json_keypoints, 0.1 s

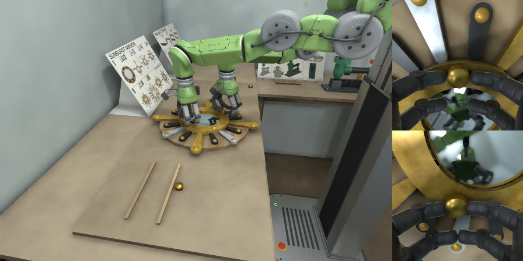R 454 -23 857, -4 -6 -100, 85 -53 0, 18, tips 18 -18 131, 18 16 131, -18 7 127, -18 -8 127. L 588 80 857, -6 -3 -100, 49 -87 0, 25, tips 19 21 130, 18 -21 131, -18 -20 131, -18 20 130. Base. Camera 420 865 1304, 15 -84 -52, -98 -17 0
{"right": {"points": [458.6, -15.9, 976.9, 437.2, -13.2, 857.3, 469.8, -33.6, 857.2], "thumb": [18.3, -18.3, 130.9], "index": [18.4, 16.2, 130.8], "middle": [-18.4, 7.2, 127.3], "ring": [-18.4, -7.9, 127.4]}, "left": {"points": [594.9, 83.8, 976.7, 598.6, 60.1, 856.9, 576.5, 99.8, 857.0], "thumb": [18.8, 20.8, 130.1], "index": [18.4, -20.6, 130.8], "middle": [-18.4, -20.0, 130.6], "ring": [-18.4, 20.0, 130.4]}, "base": [0.0, 0.0, 0.000]}

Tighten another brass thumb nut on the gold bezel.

{"right": {"points": [458.3, -15.9, 977.2, 443.6, -16.6, 857.6, 463.4, -29.2, 857.5], "thumb": [18.3, -14.8, 129.4], "index": [18.4, 8.7, 127.8], "middle": [-18.4, 8.7, 128.3], "ring": [-18.4, -9.4, 128.4]}, "left": {"points": [595.5, 83.8, 976.8, 597.3, 63.0, 857.1, 578.8, 97.1, 857.2], "thumb": [18.8, 16.8, 130.1], "index": [18.4, -16.6, 130.8], "middle": [-18.4, -16.0, 130.6], "ring": [-18.4, 15.9, 130.4]}, "base": [-0.1, -0.1, 0.000]}
